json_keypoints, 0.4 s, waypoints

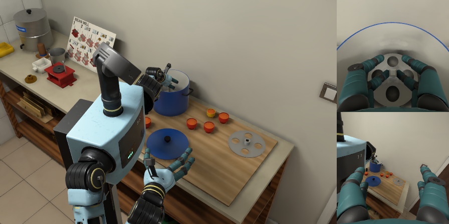R 295 -118 592, -7 99 -10, 96 10 27, 112, tips 19 -66 131, 19 66 131, -19 66 131, -19 -66 131. L -9 757 170, 22 67 -71, 95 -31 0, 35, tips 19 26 131, 19 -26 131, -19 -12 129, -19 13 129. Base. Camera 525 -745 1363, -26 70 -66, 94 34 0
{"right": {"points": [303.8, -236.7, 603.7, 231.9, -124.2, 573.6, 357.9, -111.1, 609.7], "thumb": [18.6, -65.8, 131.2], "index": [18.6, 65.7, 131.2], "middle": [-18.6, 65.7, 131.2], "ring": [-18.6, -65.7, 131.2]}, "left": {"points": [-35.2, 676.9, 254.8, 17.1, 748.7, 169.5, -35.3, 765.9, 169.7], "thumb": [18.6, 25.7, 131.2], "index": [18.6, -25.7, 131.2], "middle": [-18.6, -12.2, 128.7], "ring": [-18.6, 12.5, 128.8]}, "base": [0.0, 0.0, 0.000]}

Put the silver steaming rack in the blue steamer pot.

{"right": {"points": [303.8, -237.4, 603.5, 231.9, -124.8, 573.5, 357.9, -111.7, 609.6]}, "left": {"points": [-35.0, 676.2, 256.6, 20.9, 746.6, 171.1, -38.8, 766.3, 171.4], "thumb": [18.6, 30.7, 131.2], "index": [18.6, -30.7, 131.2], "middle": [-18.6, -17.0, 128.9], "ring": [-18.6, 17.3, 129.2]}, "base": [0.0, 0.0, -0.001]}
